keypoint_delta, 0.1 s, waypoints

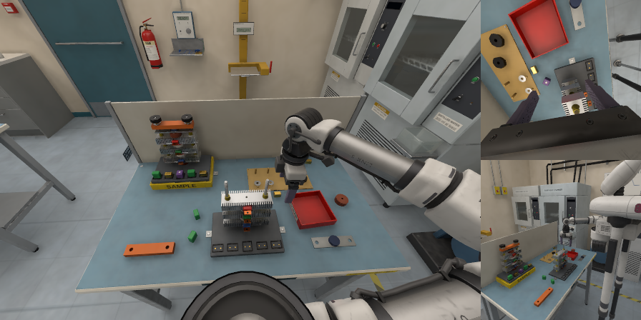R 143 443 346, 0 100 0, -2 0 -100, 91. Base. Camera 645, 0 69 72, 100 0 0

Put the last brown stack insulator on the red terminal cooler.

R611537532507500507499502498 B500500500
